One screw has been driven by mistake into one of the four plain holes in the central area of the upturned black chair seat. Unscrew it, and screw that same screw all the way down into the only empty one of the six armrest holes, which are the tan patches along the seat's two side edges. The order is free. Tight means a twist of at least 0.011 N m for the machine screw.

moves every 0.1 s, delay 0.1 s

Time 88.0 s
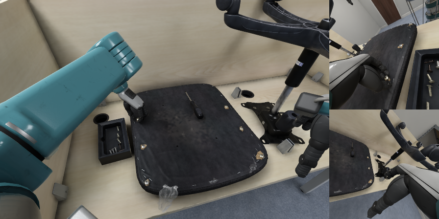C544 R562560290500600500552500586096t515488623i521606624m504606625e612517231 L469623366500600500407500536016t515468625i524437626m506436626e474537327

L514500499
L513500513
L505501518
L494501516t497497499
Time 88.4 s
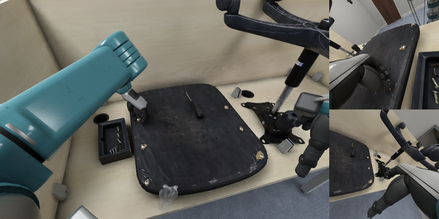C544 R562560290500600500552500586096t515488623i521606624m504606625e612517231 L473623369500600500407500536019t516471625i524438625m506438625e474539327

L487501503t498496499
L486500487t499499499
L495499481
L508500486
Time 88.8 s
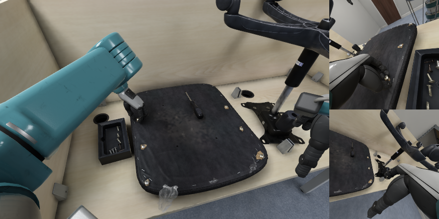C544 R562560290500600500552500586096t515488623i521606624m504606625e612517231 L469624366500600500407500536016t515468624i524437626m506436626e474537327

L514500499
L513500512
L505500518
L494501516t498496500
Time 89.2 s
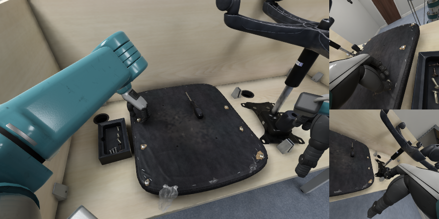C544 R562560290500600500552500586096t515488623i521606624m504606625e612517231 L473623369500600500407500536018t515471624i524438625m506438625e474539327

L486501503
L486500486t500499500
L495499481
L508500486
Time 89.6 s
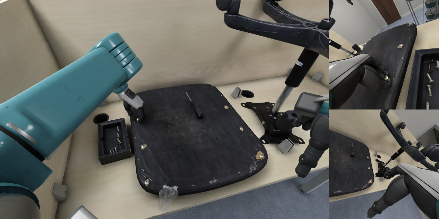C544 R562560290500600500552500586096t515488623i521606624m504606625e612517231 L469624366500600500407500536016t515468624i524437626m506436626e474537327

L514500499
L514500512
L505501518
L494501516
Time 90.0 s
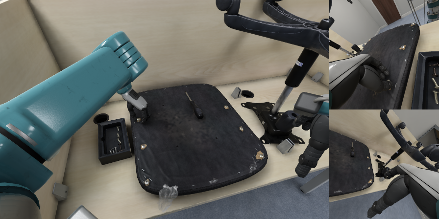C544 R562560290500600500552500586096t515488623i521606624m504606625e612517231 L473623369500600500407500536019t516472625i524438625m506438625e474539327

L486501503t499496499
L486499487t500499500
L495499481
L508500486
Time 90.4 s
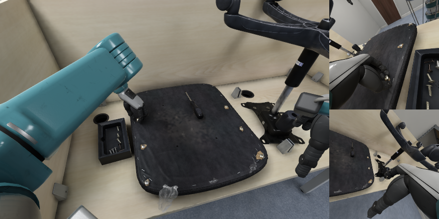C544 R562560290500600500552500586096t515488623i521606624m504606625e612517231 L469623366500600500407500536016t515468624i524437626m506437626e474538327

L514501498
L514500512
L505501518
L494501517t497496499
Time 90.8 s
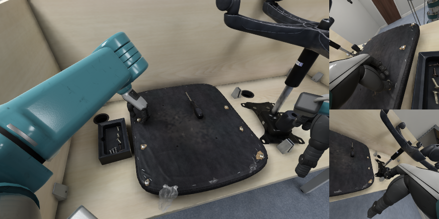C544 R562560290500600500552500586096t515488623i521606624m504606625e612517231 L473624369500600500407500536019t516472625i524438625m506438625e474539327

L486501503t498496499
L485499486
L495499480
L508500486t501500500e512490495
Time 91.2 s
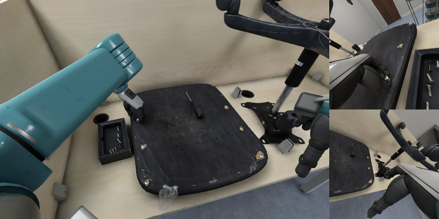C544 R562560290500600500552500586096t515488623i521606624m504606625e612517231 L469624366500600500407500536016t515468624i524437626m506436626e474538327

L514501499
L514500513
L509501515
L506500510t496497499
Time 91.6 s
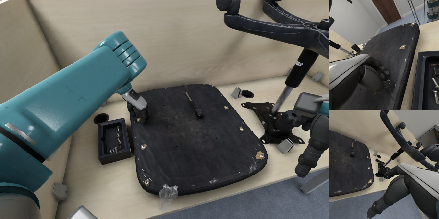C544 R562560290500600500552500586096t515488623i521606624m504606625e613517231 L473624369499600500407499536019t517472625i524438625m506438625e474538327

Lt497495499
hold
Lt500497500
hold
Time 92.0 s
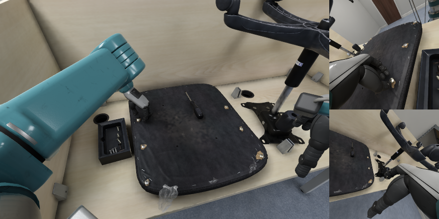C544 R562560290500600500552500586096t515488623i521606624m504606625e612517231 L474624369500600500407500536015t514468624i524438625m506438625e474539327

hold
Lt501499500
Lt502499499
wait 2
L492501504
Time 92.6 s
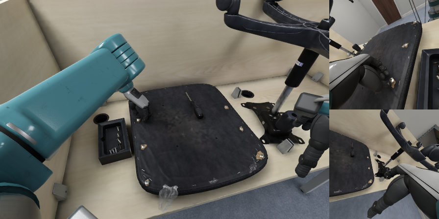C544 R562560290500600500552500586096t515488623i521606624m504606625e612517231 L474624369500600500407500536015t514468624i524438625m506438625e474539327

L485501505t502500500
L484501494t501501501
L489500482t500501501
L501499482
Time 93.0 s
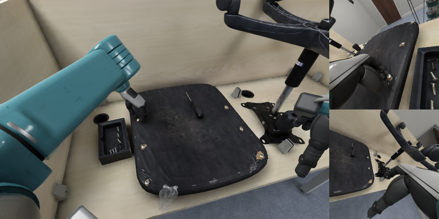C544 R562560290500600500552500586096t515488623i521606624m504606625e612517231 L469624368500600500407500536016t516468624i524436626m506438625e473538327

L512500491
L515500506
L510500517
L499500518
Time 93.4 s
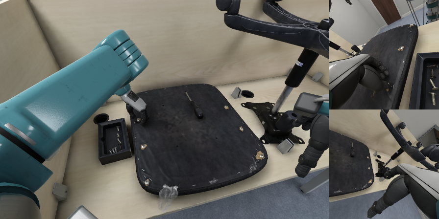C544 R562560290500600500552500586096t515488623i521606624m504606625e612517231 L472624367499600500407499536018t518471625i524438625m506438625e474538327

L490501511t496496499
L485501495t499498499
L489500482
L501500482
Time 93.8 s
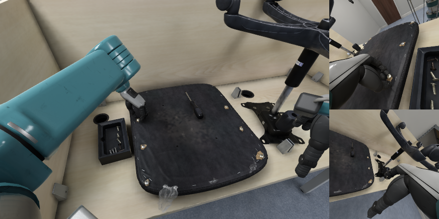C544 R562560290500600500552500586096t515488623i521606624m504606625e612517231 L469624368500600500407500536016t515468624i524436626m506438625e473538327

L512501490
L515500506t500501500
L510500517
L499500518t498499500
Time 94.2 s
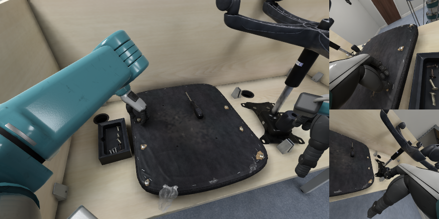C544 R562560290500600500552500586096t515488623i521606624m504606625e612517231 L472624367499600500407499536018t518471625i524438625m506438625e474538327

L490501511
L485500495
L489500481
L501500482
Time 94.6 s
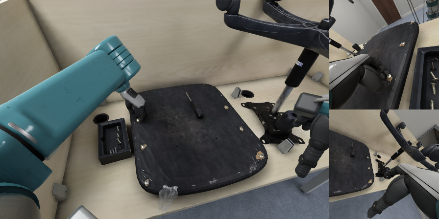C544 R562560290500600500552500586096t515488623i521606624m504606625e612517231 L469624368500600500407500536017t515469624i524436626m506438625e473538327

L512501491
L515500507
L510500517
L499501518
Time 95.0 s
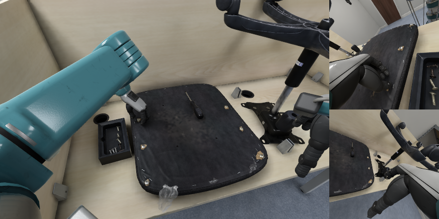C544 R562560290500600500552500586096t515488623i521606624m504606625e612517231 L472624367499600500407499536018t517471625i524438625m506438625e474539327

L490501511t498496499
L485500495
L489500481t500499500
L501500482
